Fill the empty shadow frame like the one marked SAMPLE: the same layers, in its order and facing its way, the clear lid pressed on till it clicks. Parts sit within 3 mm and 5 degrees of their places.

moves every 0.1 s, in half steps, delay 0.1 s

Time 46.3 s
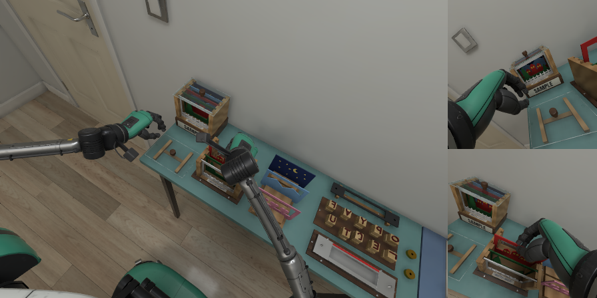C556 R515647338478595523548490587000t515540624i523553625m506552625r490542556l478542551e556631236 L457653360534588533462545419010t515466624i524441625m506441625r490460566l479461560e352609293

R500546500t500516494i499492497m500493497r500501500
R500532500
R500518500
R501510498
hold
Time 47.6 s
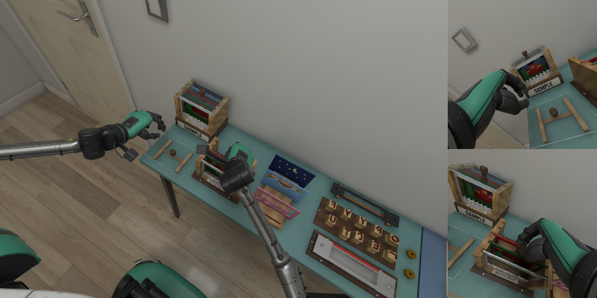C556 R515657339478595523548490587000t515539624i524553625m507553625r490543556l478542551e555636233 L457654360534588533462545419010t515466624i524441625m506441625r490460566l479461560e352609293

R503478503t500499500i500503500m500503500
R506456500t500498499i500504500m500504500
R528440494502500501500e519472497
R555442486502502501500i500502500m500504500r500499502l500499502e530470484
R584466480t500499500r500497504l500499503
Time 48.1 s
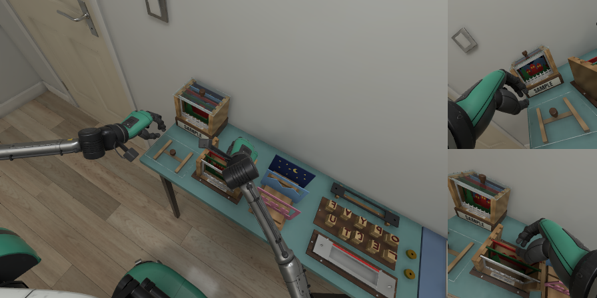C556 R518650339478595524548490587007t515536624i524557625m507557625r490543556l478542551e556633234 L457654360534588533462545419010t515466624i524441625m506441625r490460566l479461560e352609293

R598496475501502498500i500501501m499502500r500498507l501498506
R606510473501502498500t500499501l500500504
R606512473501504498500r500500504l500500502
R602512472r500500502l500500502
R594512469501502498500r500500502e528490447
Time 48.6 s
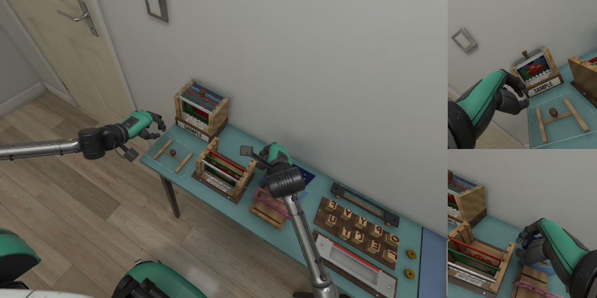C556 R543647333479595525550488586011t515534624i524559626m506560625r490541563l478540556e565631222 L457654360534588533462545419010t515466624i524441625m506441625r490460566l479461560e352609293

R581510470503502499500r500500502
R564510474l500500502
R544506481500502500500
R531504487
R519502490l501499501
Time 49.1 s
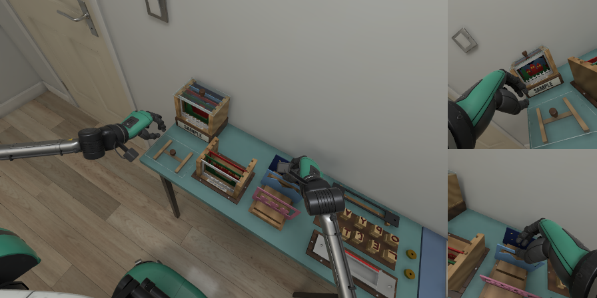C556 R562650326480594526552487585011t515534624i524559626m506560625r490541566l478540559e570630210 L457653360534588533462545419010t515466624i524441625m506441625r490460566l479461560e352609293

R509502493
R503500497
hold
hold
hold
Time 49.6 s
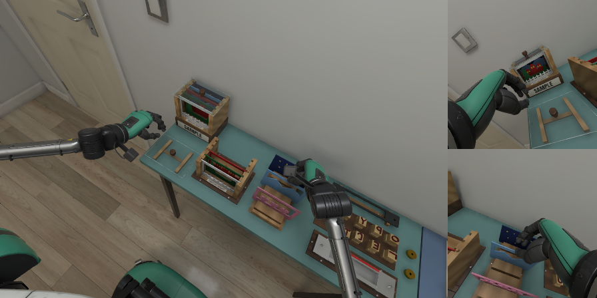C556 R565650325480594526552488585011t515534624i524559626m506560625r490541566l479539560e571629209 L457654360534588533462545419010t515466624i524441625m506441625r490460566l479461560e352609293

R496516500
R491530501
R491534501
R496528500
R500520500
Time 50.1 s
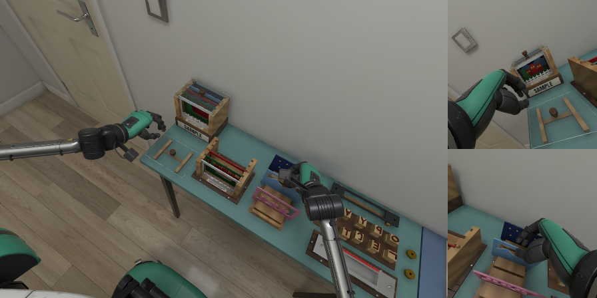C556 R564656325480594526552488585011t515534624i524559626m506560625r490541566l479539560e570631208 L457654360534588533462545419010t515466624i524441625m506441625r490460566l479461560e352609293

R500512500
hold
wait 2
Rt500505500i500494500m500495500
hold
Rt500505500i500493499m500495500
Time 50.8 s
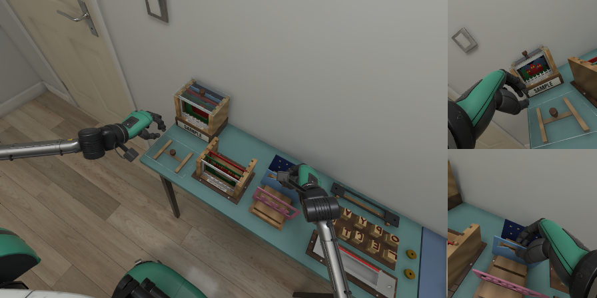C556 R564658325480594526552488585009t515535624i524558626m506559625r490541566l479539560e570632208 L457654360534588533462545419010t515466624i524441625m506441625r490460566l479461560e352609293

Rt500505500i499495499m500495500
R500488500t500503499i499497499m500499500
R500466500t501510496i498494498m500497498r500500498l500500498
R498442499t502517493i498491496m499494496r500500497l500500497
R498422499t502518492i498490496m499493496l501500497
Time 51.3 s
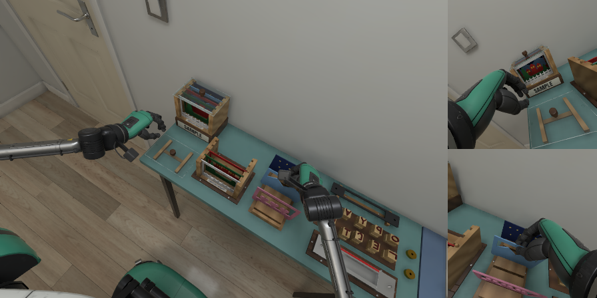C556 R564655325480594526552488584000t515539625i524553626m506553625r490541566l479539559e570631208 L457654360534588533462545419010t515466624i524441625m506441625r490460566l479461560e352609293

R500422500t502518493m499492496r500500497l501501497e509468516
R500436500r500500497
R500460500498498499500l500500498
R500480500r500500497l500500498
R500496500500500500500
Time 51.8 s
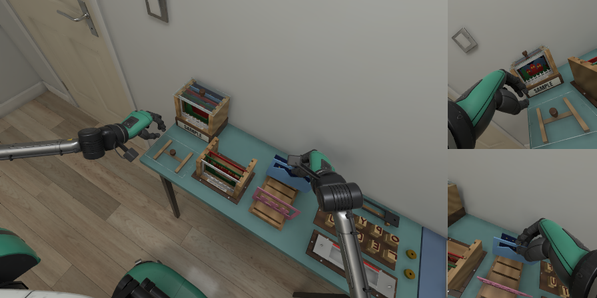C556 R563638325480595526552488585000t515540624i525552625m505553625r490540561l479540555e572625212 L457654360534588533462545419010t515466624i524441625m506441625r490460566l479461560e352609293

Rr500501497l500501498
hold
R500484500
R500458500r499501498l500501498
R485438505
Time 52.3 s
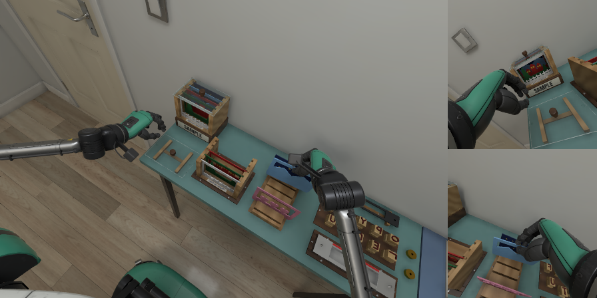C556 R563637325480595526552488585000t515540624i525552625m505553625r491541558l479540553e572625212 L457654360534588533462545419010t515466624i524441625m506441625r490460566l479461560e352609293

R457432515
R429446527500502500500
R408474536500504500500
R398496539499506502500e472494560
R397500541501506503500
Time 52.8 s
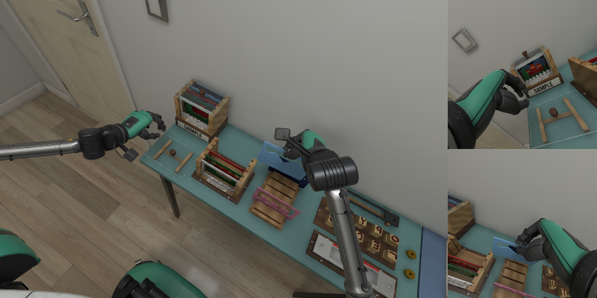C556 R550624330481595526553488584000t515540624i525552625m505553625r490542556l478541551e569621223 L457653360534588533462545419010t515466624i524441625m506441625r490460566l479461560e352609293

R400500540501506503500
R401502538
R411506533502504501500
R427510527502504501500
R449516518
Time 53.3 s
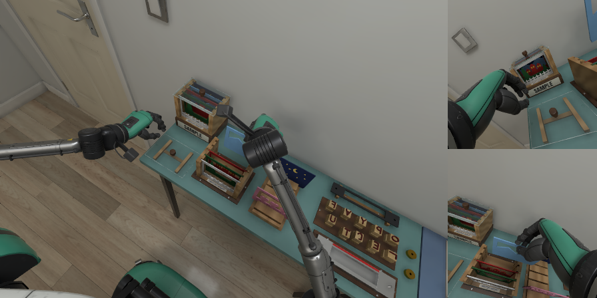C556 R525625340480594528557488581000t515540624i525552625m505553625r490542556l478541551e558620239 L457654360534588533462545419010t515466624i524441625m506441625r490460566l479461560e352609293

R470520511i496490496r500501500
R485520505
R495514502
hold
R500502500
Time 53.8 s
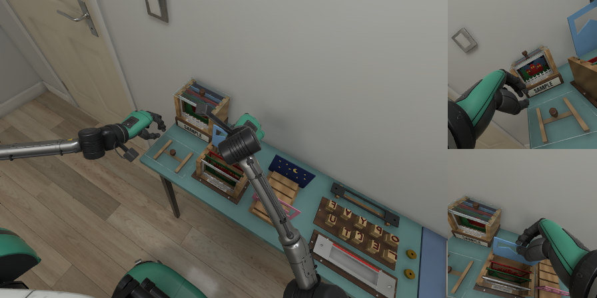C556 R517629343481594528558488581000t515540624i523552626m505553625r490543556l478541551e554622243 L457654360534588533462545419010t515466624i524441625m506441625r490460566l479461560e352609293

hold
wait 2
R502502501
R504504501499498502500
R504508501e506498496
R502510501
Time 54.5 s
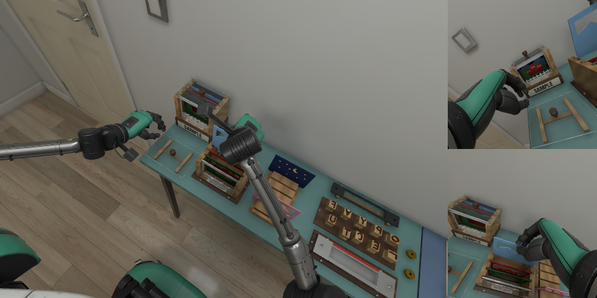C556 R517630344480594528557488581000t515540624i523552626m505553625r490543556l478541551e554622243 L457654360534588533462545419010t515466624i524441625m506441625r490460566l479461560e352609293

R500510500
R500510500
R501508498
hold
hold
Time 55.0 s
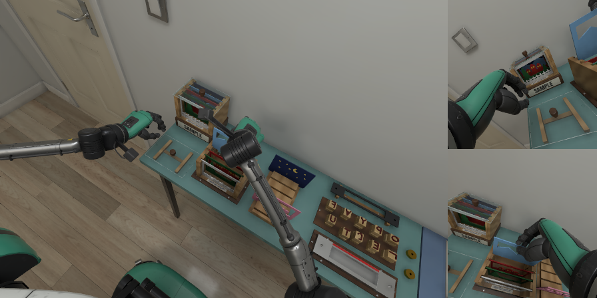C556 R517633344479594528557489581000t515540624i523552626m505553625r490543556l478541551e555623242 L457654360534588533462545419010t515466624i524441625m506441625r490460566l479461560e352609293

hold
R500520500
R500544500
R500566500
R500576500
R501572498
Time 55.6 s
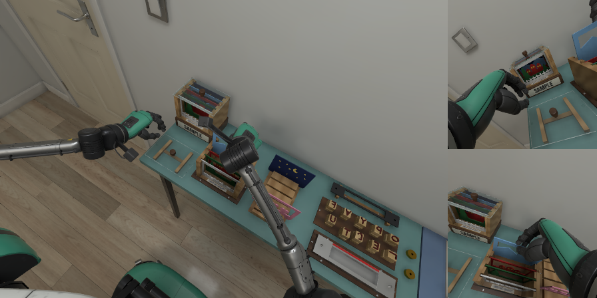C556 R517641344479594528557489581000t515540624i523552626m505553625r490543556l478541551e554627240 L457654360534588533462545419010t515466624i524441625m506441625r490460566l479461560e352609293

R499562497e502522484
R500546500
R500532500
R500518500
R501510498
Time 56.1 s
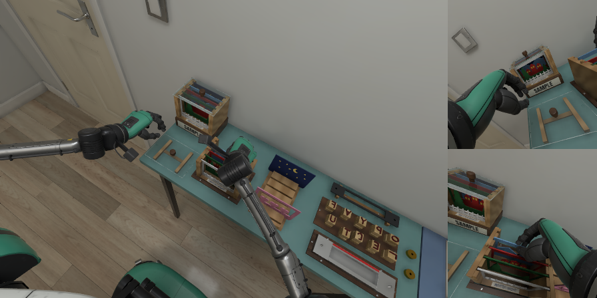C556 R517656344479594528557489581000t515540624i523552626m505553625r490543556l478541551e554633237 L457654360534588533462545419010t515466624i524441625m506441625r490460566l479461560e352609293

hold
hold
R502500501t502513495i499493497m500494497
R503500503t501504499i500497499m500498499
R502500505t500499500i500501500m500501500
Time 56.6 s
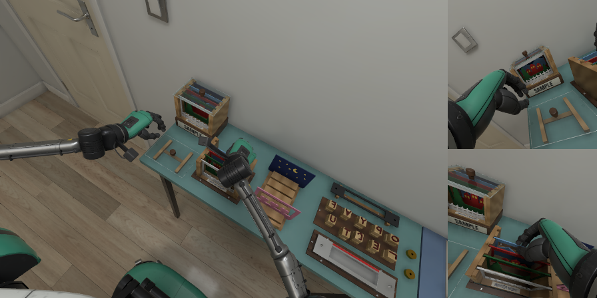C556 R517657344479594528557489581000t515540624i523552625m505553625r490543556l478541551e554633237 L457654360534588533462545419010t515466624i524441625m506441625r490460566l479461560e352609293

R502496505t500499500i500502500m500502500
R503478503t500499499i500503500m500503500
R508456501t500499499i499503500m500503500
R534440501501498498500t500499499i499504500m500503500
R565444500501496498500t500499500i500505500m500503500r500499502l500499501
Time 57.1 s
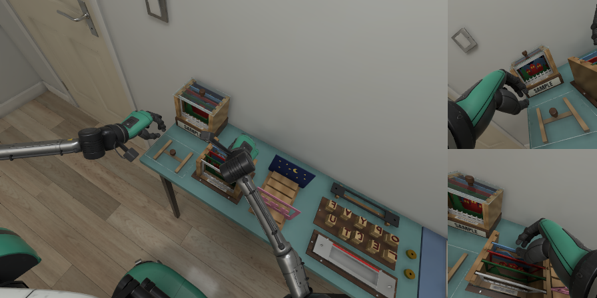C556 R519651344479594528557488581004t514536624i523555625m505556625r490543556l478541551e554632238 L457654360534588533462545419010t515466624i524441625m506441625r490460566l479461560e352609293

R592468501r500497503l500499503
R608494500500496500500t501499501m501502501r500498506l500498506e532484468
R614510501500494500500r500499504e531488465
R614510501501496498500r500500503e525490469
R612512495501496498500r500500502l501500502e522494472
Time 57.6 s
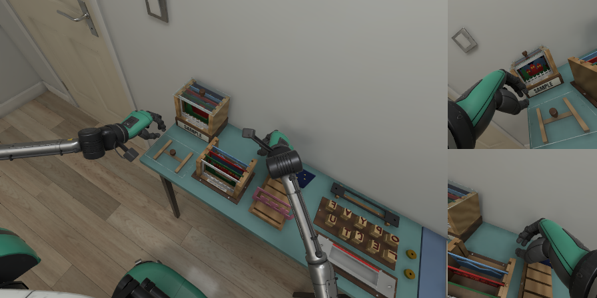C556 R545647345479594527553488584010t515534625i523559625m506559625r490540562l478539556e562626231 L457654360534588533462545419010t515466624i524441625m506441625r490460566l479461560e352609293

R608510489r500500502l501500502e520494471
R593510483501498498500r500500502e517496473
R574508482501498498500r500500502l500500502e513496477
R552506484r500500502
R536504486
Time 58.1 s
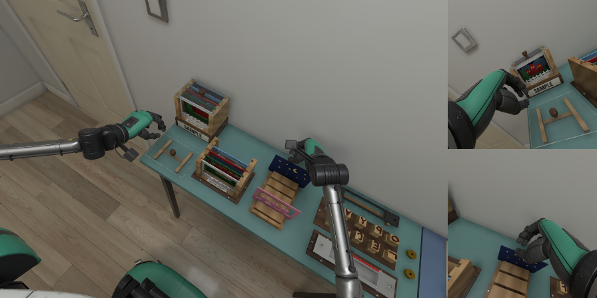C556 R569649342479594526551487585010t515534625i523559625m506559625r490540565l479539559e566625225 L457653360534588533462545419010t515466624i524441625m506441625r490460566l479461560e352609293

R521504491
R513502494
R505500498
hold
hold
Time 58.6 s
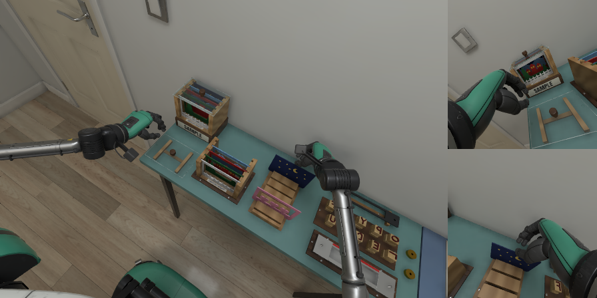C556 R573650340479594527551487585010t515534625i523559625m506559625r490540566l478539560e568625223 L457654360534588533462545419010t515466624i524441625m506441625r490460566l479461560e352609293

R495514496
R491530494500502500500
R493536495
R496528499
R500518500
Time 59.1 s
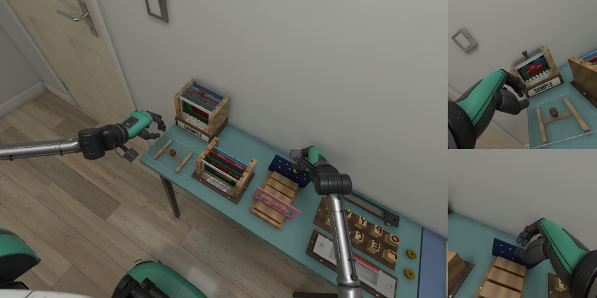C556 R572656339480594527552487584010t515534625i523559625m506559625r490540566l478539560e567627221 L457654360534588533462545419010t515466624i524441625m506441625r490460566l479461560e352609293

R500512500
hold
hold
hold
Rt500506500i500495500m500495500
hold
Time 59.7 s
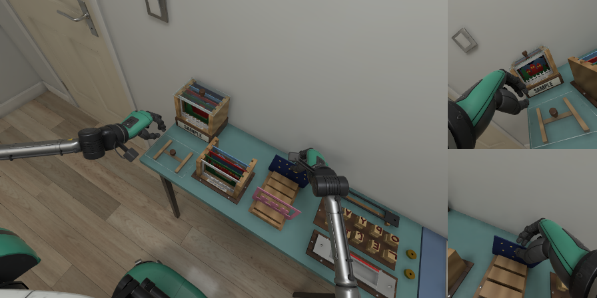C556 R572658339480594527552487584010t515534625i523559625m506559625r490540566l478539560e567628221 L457654360534588533462545419010t515466624i524441625m506441625r490460566l479461560e352609293

Rt500506500i500495500m500494500
Rt500505500i500494500m500494500
R501488498t500508497i500496498m500496498l501500499
R501468498t501515494i499494497m499494496r500500497l501500497
R500442500t502520491i498492496m499493495
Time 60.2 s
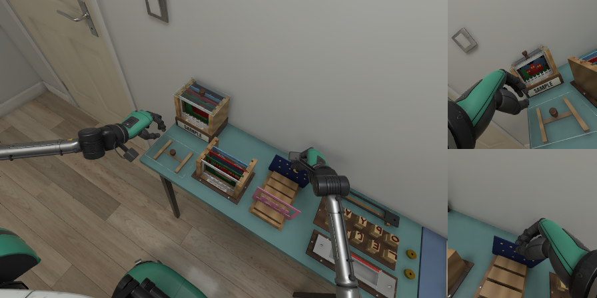C556 R572656339480594527552487584000t515539625i524553626m507553626r490540566l479539559e567628221 L457654360534588533462545419010t515466624i524441625m506441625r490460566l479461560e352609293

R500422500r500500497
R500420500t502518493i497490497m499491496r500500497l501500497
R498436499i497490496e507470509
R498460499r500500497
R500482500r500500497l500500498
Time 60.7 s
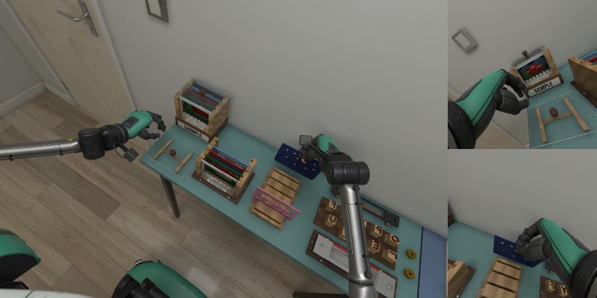C556 R572639339480594527552487584000t515541624i523553626m506553625r490540561l479539555e568622223 L457654360534588533462545419010t515466624i524441625m506441625r490460566l479461560e352609293

hold
hold
R500470500r500501498l500501498
R494440500
R465428506
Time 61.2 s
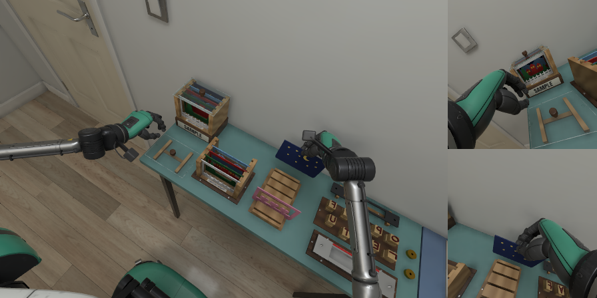C556 R572634339480594527552487584000t515541624i523553625m506553625r490540558l479540552e569620224 L457654360534588533462545419010t515466624i524441625m506441625r490460566l479461560e352609293

R433440512r499501499l500501499
R407462517
R394486518
R389500520r500502499l500501500e478498534
R389500520499498502500e474496537
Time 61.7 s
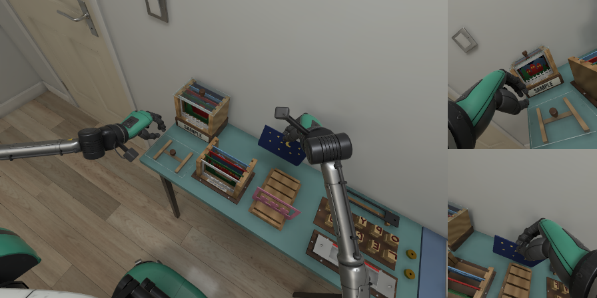C556 R551624343480594527552487584000t515541624i523553625m506553625r490541556l478541551e566616231 L457654360534588533462545419010t515466624i524441625m506441625r490460566l479461560e352609293

R389500518e468496541
R392502517
R408506515
R428514512
R452518507
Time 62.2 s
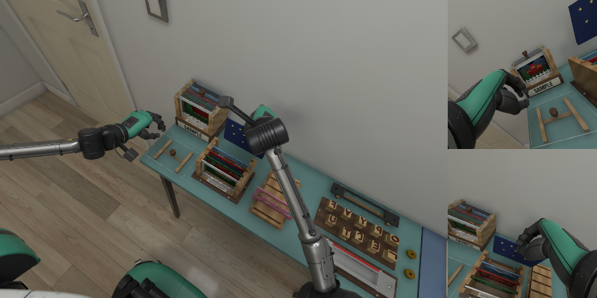C556 R524625347479594526552488585000t515541624i523553625m506553625r490543556l478542551e557615241 L457654360534588533462545419010t515466624i524441625m506441625r490460566l479461560e352609293

R473520504
R488518502
R496512500
hold
hold
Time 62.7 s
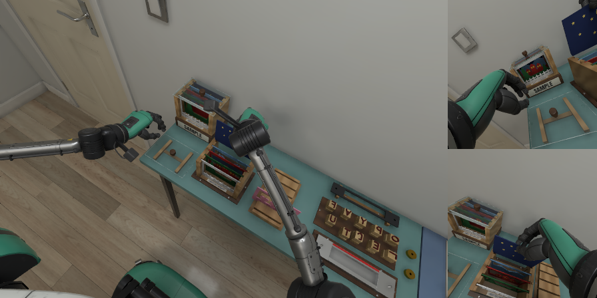C556 R519629348479594526552488585000t515541624i523553625m506553625r490543556l478542551e555618244 L457654360534588533462545419010t515466624i524441625m506441625r490460566l479461560e352609293

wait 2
R503498499498500499500
R505500498
R503502499
R501506498
R500510500
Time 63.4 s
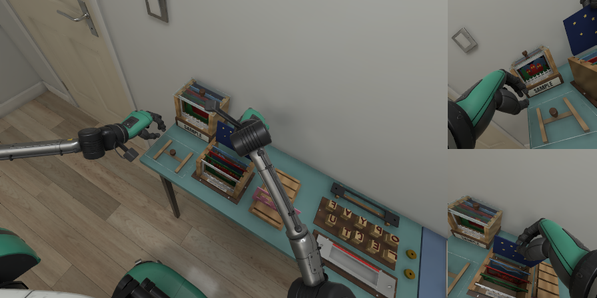C556 R520630348479594526551488585000t515541624i523553625m506553625r490543556l478542551e555618243 L457654360534588533462545419010t515466624i524441625m506441625r490460566l479461560e352609293

R500512500
R500510500
R500508500
hold
hold
